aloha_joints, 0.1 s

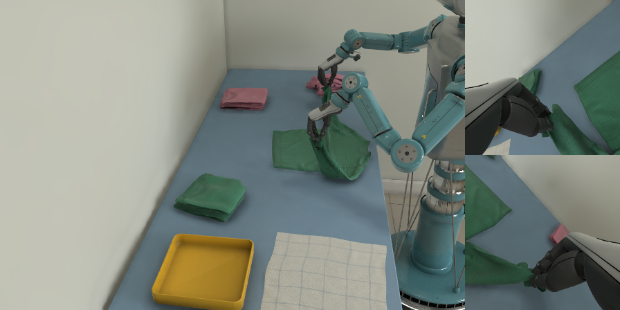R joints 27 61 -21 115 52 -69 25, 488 -343 136, 0 0 -100, 99 16 0, 0, tips 14 37 126, 21 49 125, 8 51 126. L joints 44 29 -32 118 19 -106 48, 510 208 173, 0 0 -100, -98 -20 0, 0, tips 14 -39 125, 22 -51 126, 5 -51 125. Torso joints 317. Base. Camera 508 1650 966, 18 -84 -52, -98 -18 -4
[0.768, 0.498, -0.553, 2.060, 0.338, -1.857, 0.841, 0.00, 0.014, -0.039, 0.125, 0.022, -0.051, 0.126, 0.005, -0.051, 0.125, 0.479, 1.072, -0.367, 2.003, 0.902, -1.198, 0.429, 0.00, 0.014, 0.037, 0.126, 0.021, 0.049, 0.125, 0.008, 0.051, 0.126, 0.317, 0.000, 0.000, 0.000]

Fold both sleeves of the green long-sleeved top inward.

[0.826, 0.449, -0.591, 1.978, 0.381, -1.784, 0.744, 0.00, 0.020, -0.076, 0.105, 0.018, -0.026, 0.113, 0.005, -0.039, 0.119, 0.569, 1.030, -0.398, 1.994, 0.923, -1.258, 0.393, 0.00, 0.020, 0.077, 0.106, 0.019, 0.026, 0.113, 0.005, 0.039, 0.119, 0.317, 0.000, 0.000, 0.000]
